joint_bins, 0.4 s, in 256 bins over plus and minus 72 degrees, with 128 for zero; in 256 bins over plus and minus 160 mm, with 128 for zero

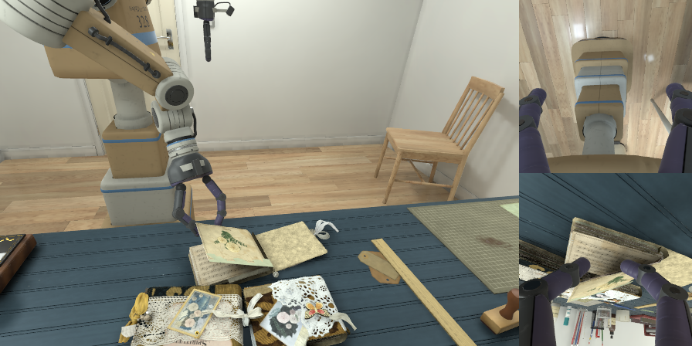R joints 48 82 -90 113 -48 -53 78, 262 -576 65, 25 -47 -85, 84 54 -5, 32, tips 0 -25 146, 0 24 146. L joints 119 -16 -89 87 -84 28 -76, 282 -35 329, 0 0 -100, 0 -100 0, 126, tips 0 75 146, 0 -74 147. Torso joints 550. Camera 284 -1035 447, 16 85 -50, 99 -16 3

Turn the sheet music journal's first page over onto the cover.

128 128 128 128 127 128 127 66 128 128 128 128 128 128 128 128 128 128 128 128 128 255 128 128 128 128 128 128 128
